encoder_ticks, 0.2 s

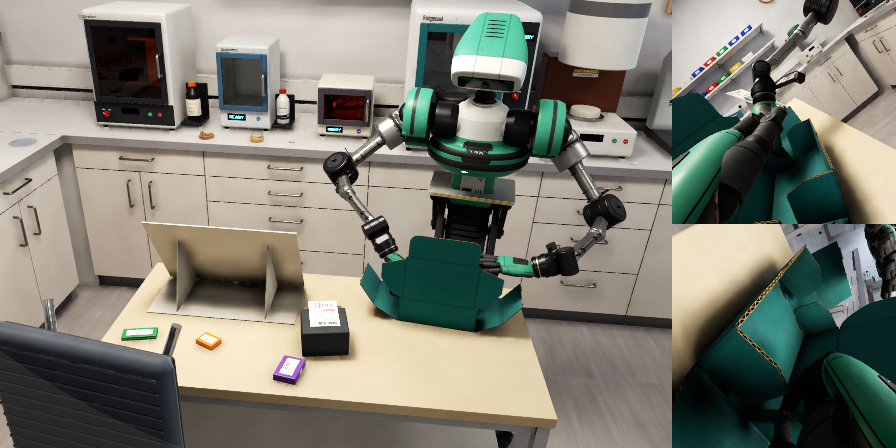R joints 37 49 -54 95 79 -43 -75, 502 -143 880, 47 1 -88, -2 100 0, 0, tips 18 37 106, 19 51 108, 6 45 63, -10 43 56, -22 42 51. L joints 26 41 -35 90 111 -65 -79, 428 87 934, 1 -50 -87, -2 87 -50, 29, tips 58 -103 74, 27 -142 99, 4 -152 103, -18 -144 98, -39 -120 89. Torso joints 352. Base. Camera 1912 16 1818, -87 -22 -45, -26 96 3
2464,2603,1436,3132,2948,1559,1199,0,18,37,106,19,51,108,6,45,63,-10,43,56,-22,42,51,2344,2515,1644,3076,3314,1313,1146,29,58,-103,74,27,-142,99,4,-152,103,-18,-144,98,-39,-120,89,352,0,0,2048

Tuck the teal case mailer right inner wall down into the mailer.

2463,2599,1434,3124,2950,1558,1194,0,21,56,95,24,33,94,6,45,63,-11,43,56,-22,42,51,2340,2504,1641,3057,3311,1313,1128,30,56,-104,75,27,-143,97,4,-154,102,-18,-145,97,-39,-120,88,352,0,0,2048
